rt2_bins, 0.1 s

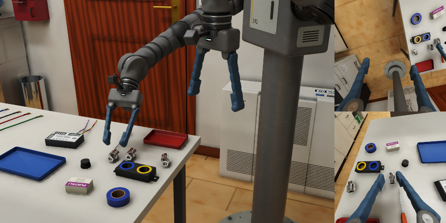R 714 210 58, 40 59 -70, 83 -56 1, 36. L 511 457 250, 0 0 -100, 38 -93 0, 124. Camera 857 1177 549, -28 -88 -39, -95 31 -3

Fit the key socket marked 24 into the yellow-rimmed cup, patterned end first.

0 128 128 128 129 128 127 181 128 128 128 128 128 128 0
